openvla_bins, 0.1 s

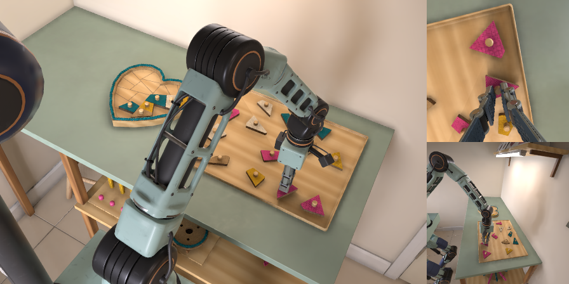R 196 109 1145, -4 66 75, -46 65 -60, 13. Base. Camera 974, 4 -66 -75

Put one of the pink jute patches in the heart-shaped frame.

125 120 123 128 125 124 0 128 128 128
